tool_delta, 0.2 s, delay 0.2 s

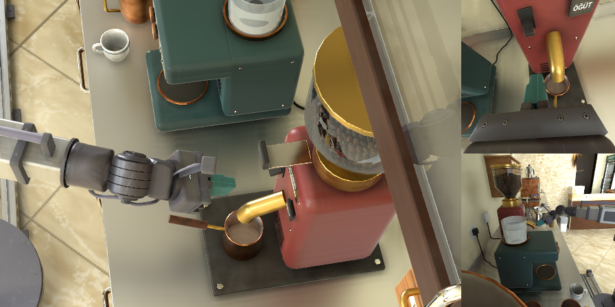R 43 1232 557, 85 50 14, 16 0 -99, 0. Camera 1430, 4 89 45, 100 -4 0

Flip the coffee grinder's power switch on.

R503500505
